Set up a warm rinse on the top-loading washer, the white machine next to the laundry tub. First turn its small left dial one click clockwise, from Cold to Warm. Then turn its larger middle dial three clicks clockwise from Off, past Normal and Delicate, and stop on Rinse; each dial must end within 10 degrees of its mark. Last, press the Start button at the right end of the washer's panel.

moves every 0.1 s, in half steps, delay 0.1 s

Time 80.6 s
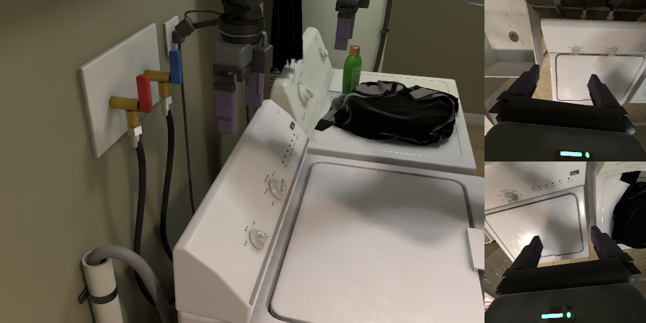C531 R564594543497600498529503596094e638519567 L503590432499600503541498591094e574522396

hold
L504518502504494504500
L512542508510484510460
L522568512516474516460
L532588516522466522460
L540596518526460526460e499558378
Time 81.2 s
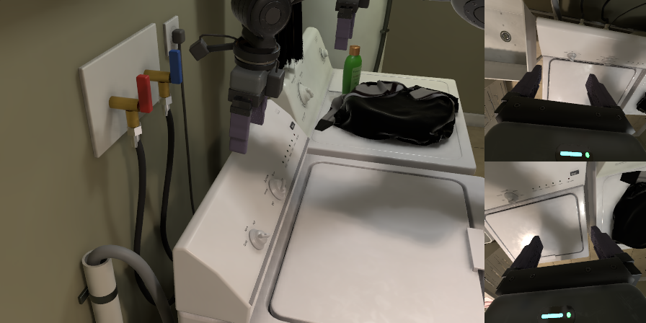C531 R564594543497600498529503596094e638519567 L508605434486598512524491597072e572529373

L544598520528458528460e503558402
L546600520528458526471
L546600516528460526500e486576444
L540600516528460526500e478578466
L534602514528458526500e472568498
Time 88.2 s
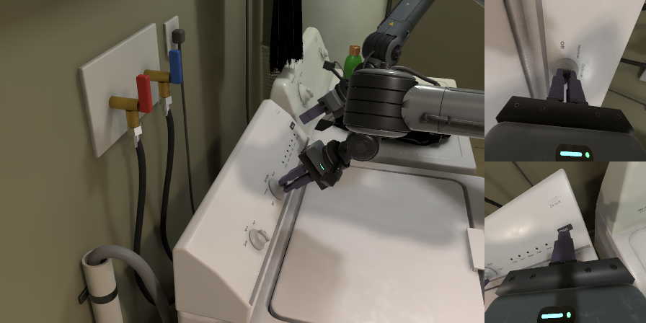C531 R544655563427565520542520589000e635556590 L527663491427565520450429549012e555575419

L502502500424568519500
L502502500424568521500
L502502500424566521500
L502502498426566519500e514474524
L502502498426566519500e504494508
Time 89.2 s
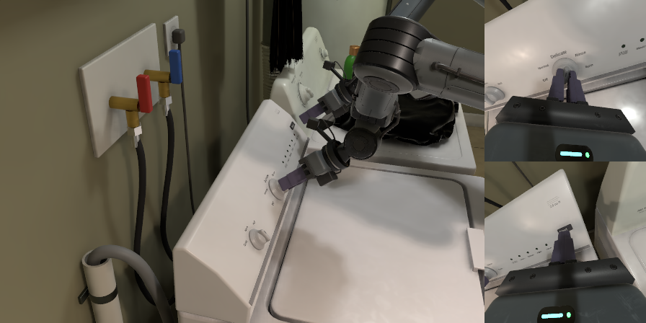C531 R544655563427565520542520589000e635556590 L527663491427565520560547565012e560563428

L500502498470526508516
L500502498484514504500
hold
hold
hold
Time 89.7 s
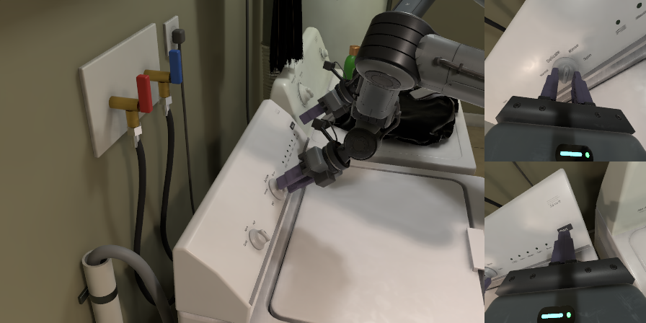C531 R544655563427565520542520589000e635556590 L527663491427565520565558549028e561562429

hold
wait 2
R490508502 L512490496
R482514506 L526478492500500500540
R478518506 L540462488500500502540
R480518506 L552452486500500500540
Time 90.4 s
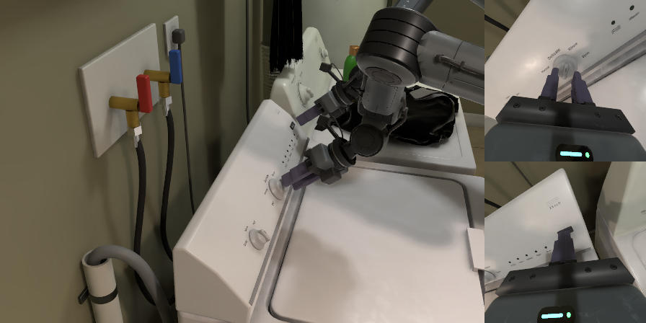C531 R542657564427565520542520589000e633557590 L531659489427565520565558549028e561560429

R484516504 L554452486500500500540
R486512504 L550454486500500500540e522458514
R488510504 L540466490500500500540e528452522
R492508502 L526478494498500500530e522466518
L512488496
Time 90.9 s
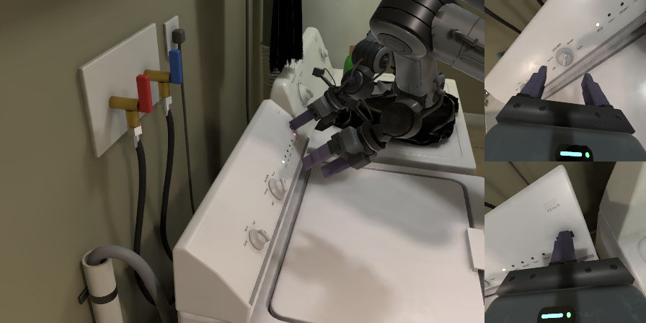C531 R538661565427565520542520589000e629559588 L544647486427565520565558549083e566548432

R496504502
hold
hold
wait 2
R510492498
R526478492500500500540
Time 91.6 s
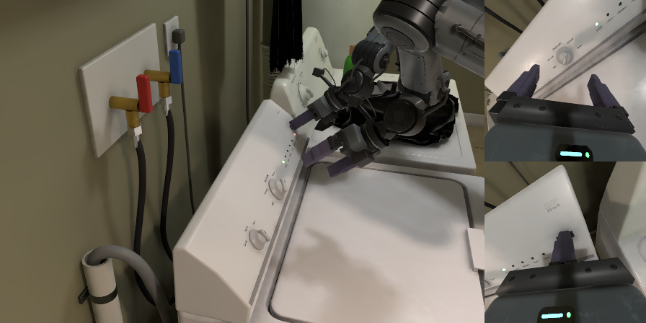C531 R539660564427565520542520589000e630558588 L545647486427565520565558549094e567547432

R544462488500500500540
R556450486500500500540
R558448484500500500540
R554452484500500500540
R544460488500500500540
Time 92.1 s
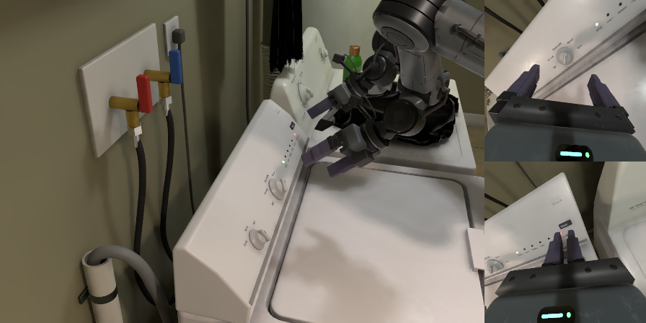C531 R551649561427565520541520589020e642554592 L545647486427565520565558549094e567547432

R532470492500500500540
R520482494500500500540
R512490496500500500538
hold
hold
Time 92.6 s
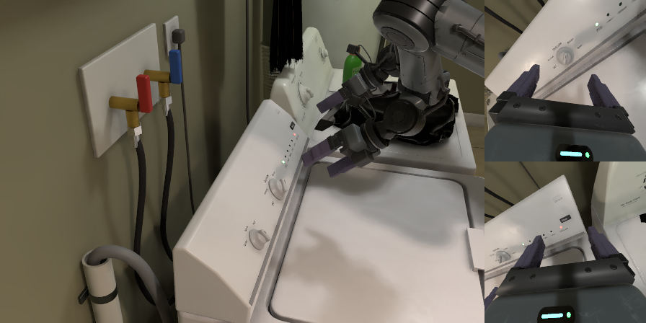C531 R558643559426565520541520589094e652552594 L545647486427565520565558549094e567547432

hold
hold
hold
hold
hold
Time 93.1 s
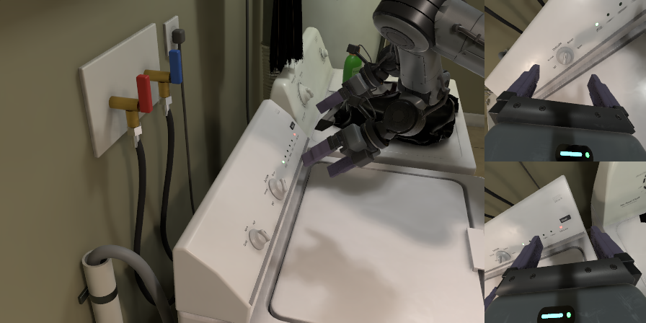C531 R558643559426565520541520589094e652552594 L545647486427565520565558549094e567547432

hold
hold
hold
hold
hold
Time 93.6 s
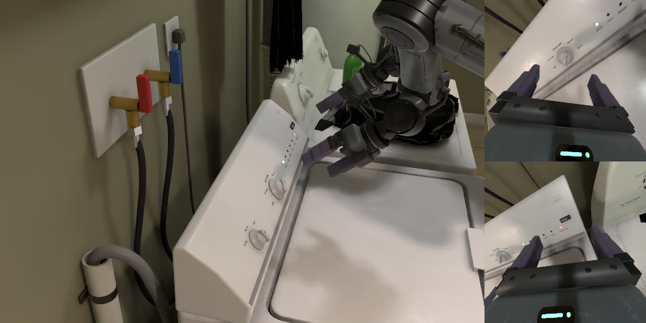C531 R558643559426565520541520589094e652552594 L545647486427565520565558549094e567547432

done
